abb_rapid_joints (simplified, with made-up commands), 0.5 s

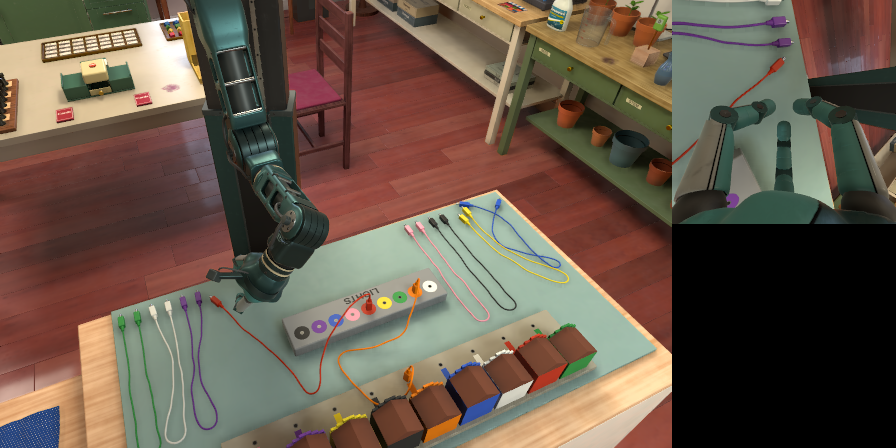R joints -27 20 79 -40 -98 -154, 418 61 943, -40 -45 -80, -90 36 25, 24, tips 0 -20 153, 18 11 152, -17 10 153. Torso joints 812. Base. Camera 1017 252 1708, -72 -1 -70, -2 100 0
MoveAbsJ [-27.2,20.0,79.1,-39.6,-98.5,-153.8], v10, fine, tool0;
g_MoveTo 24.4;
Set_thumb [0.0,-20.4,152.6];
Set_index [18.4,10.6,152.5];
Set_middle [-17.3,10.0,152.6];
Set_torso [812.4];
Set_base [0.0,0.0,0.0];

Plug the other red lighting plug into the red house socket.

MoveAbsJ [-21.9,22.2,62.4,-40.7,-89.1,-158.5], v150, fine, tool0;
g_MoveTo 24.5;
Set_thumb [0.0,-20.3,152.5];
Set_index [18.2,10.9,152.7];
Set_middle [-17.4,9.6,152.6];
Set_base [0.1,0.0,0.0];
